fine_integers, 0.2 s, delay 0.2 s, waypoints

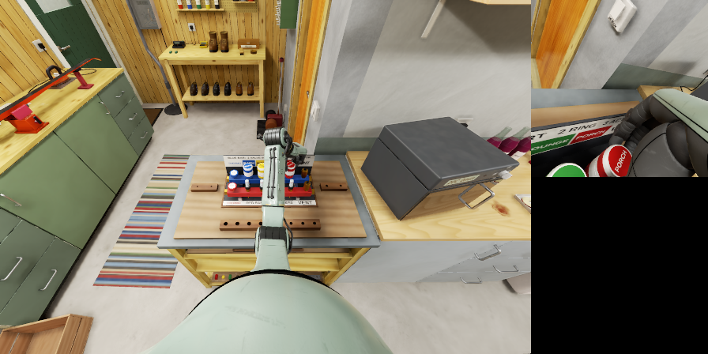R 748 -29 1036, 0 0 -100, 74 -68 0, 35, tips 20 27 148, 30 81 150, 8 81 149, -13 51 67. Base. Head 7 49. Camera 108 10 1680, 65 8 -75, 12 -99 0
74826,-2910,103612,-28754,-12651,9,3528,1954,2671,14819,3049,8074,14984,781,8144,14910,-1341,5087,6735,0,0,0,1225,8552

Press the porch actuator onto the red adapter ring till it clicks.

74832,-2909,103387,-28758,-12644,-7,2080,2054,5071,14219,2889,6799,14618,757,7221,14590,-1341,5187,6735,11,0,6,1208,8554
